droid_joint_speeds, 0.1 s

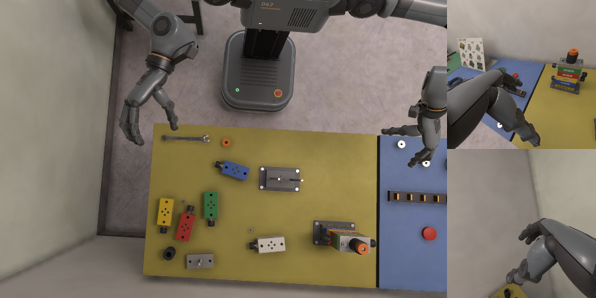R joints 10 98 19 132 41 -68 121, 559 -317 460, 83 27 -48, 49 -77 41, 72, tips 17 2 124, 28 90 125, 6 93 125, -17 93 121. L joints 17 91 14 110 -105 88 -103, 519 347 274, 26 -29 -92, -68 -73 4, 96, tips 17 13 122, 29 -106 123, 6 -107 125, -18 -107 121. Torso joints 544. Base. Camera 646 -154 1126, -9 -1 -100, -8 100 0

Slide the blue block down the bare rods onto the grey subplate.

[0.09, -0.07, 0.04, -0.17, 0.65, 0.39, -0.79, 0.32, 0.001, -0.009, 0.007, -0.004, -0.041, 0.000, 0.000, -0.033, 0.000, 0.003, -0.029, 0.000, 0.10, 0.04, -0.05, -0.05, 0.05, 0.03, -0.02, 0.00, 0.000, 0.000, 0.000, 0.000, 0.000, 0.000, 0.000, 0.000, 0.000, 0.000, 0.000, 0.000, -0.029, 0.000, 0.000, 0.00]
